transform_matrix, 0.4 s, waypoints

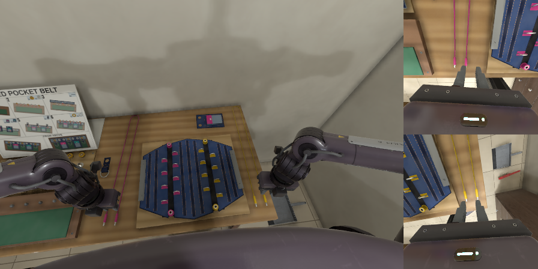R 301 -266 939, -1 3 -100, -13 -99 -3, 23. L 308 281 945, 0 0 -100, -9 -100 0, 23. Base. Camera 126 -8 1591, 57 -7 -82, -12 -99 0
right matrix: 0.991 -0.132 -0.011 0.301 -0.131 -0.991 0.032 -0.266 -0.015 -0.030 -0.999 0.939; gripper: 0.023
left matrix: 0.996 -0.087 -0.003 0.308 -0.087 -0.996 -0.001 0.281 -0.003 0.001 -1.000 0.945; gripper: 0.023
base: 0.000 0.000 0.000

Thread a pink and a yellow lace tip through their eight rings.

right matrix: 0.998 -0.057 -0.001 0.309 -0.057 -0.998 0.006 -0.261 -0.001 -0.006 -1.000 0.942
left matrix: 0.996 -0.087 -0.003 0.308 -0.087 -0.996 -0.002 0.281 -0.003 0.002 -1.000 0.944
base: -0.001 0.000 0.000
